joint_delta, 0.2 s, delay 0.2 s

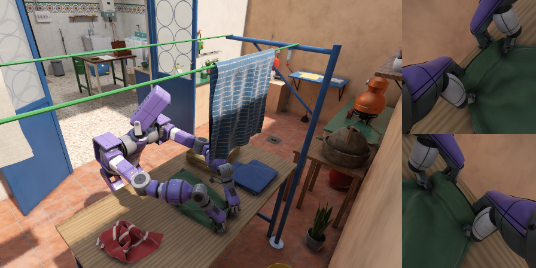R joints 119 8 -72 41 67 -62 11, 747 -42 14, -6 -2 -100, 93 35 -6, 8, tips 17 41 119, 21 62 123, 4 66 123, -13 69 122. L joints 119 16 -76 48 71 -62 11, 742 82 14, -6 2 -100, -93 36 7, 12, tips 16 -38 120, 21 -63 123, 4 -67 124, -13 -68 122. Torso joints 261. Base. Camera 1159 -722 995, -53 68 -50, 77 63 4

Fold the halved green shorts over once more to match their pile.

R497497499493500502496506t499491505i500500501m500497501r500492500 L497499499496499502498506t499508503i500501501m500503501r500507500 B500500500
